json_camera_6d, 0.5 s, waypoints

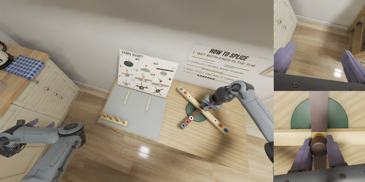R 466 110 809, 0 43 90, -74 -60 29, 30. L -593 205 745, 3 -29 96, 97 22 4, 94. Camera 888, 0 -43 -90
{"right": {"position": [0.466, 0.110, 0.809], "rotation": [-0.667, 0.674, -0.316, -0.745, -0.602, 0.288], "gripper": 0.030}, "left": {"position": [-0.593, 0.205, 0.745], "rotation": [0.223, -0.931, -0.288, 0.975, 0.221, 0.039], "gripper": 0.094}}

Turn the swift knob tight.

{"right": {"position": [0.466, 0.110, 0.809], "rotation": [-0.962, 0.249, -0.116, -0.274, -0.869, 0.413], "gripper": 0.040}, "left": {"position": [-0.593, 0.205, 0.745], "rotation": [0.222, -0.931, -0.288, 0.975, 0.220, 0.039], "gripper": 0.094}}
